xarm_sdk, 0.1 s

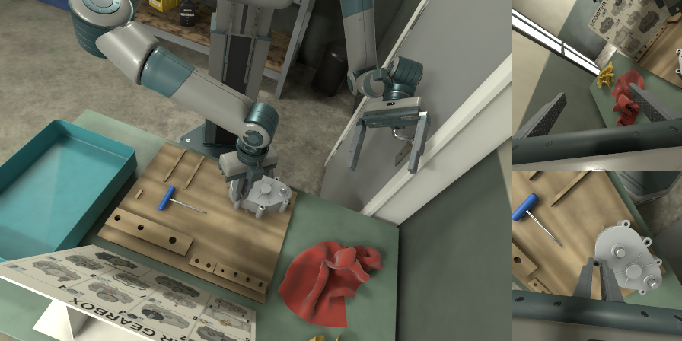R 622 -4 78, 0 0 -100, -40 92 0, 15. L 643 289 268, 88 -32 -36, -48 -55 -68, 128. Base. Camera 1041 -102 757, -58 17 -79, 4 98 18
right.set_servo_cartesian([622.2, -4.2, 78.2, -180.0, 0.1, -156.5])
right.set_gripper_position(96)
left.set_servo_cartesian([642.9, 288.8, 267.9, -117.9, -39.5, -91.3])
left.set_gripper_position(850)
base.move(0.0, 0.0, 0.0)

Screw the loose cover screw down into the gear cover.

right.set_servo_cartesian([622.3, -4.0, 78.0, -179.9, 0.0, -162.3])
left.set_servo_cartesian([642.9, 288.5, 268.0, -118.0, -39.5, -91.2])
base.move(0.2, 0.0, 0.0)
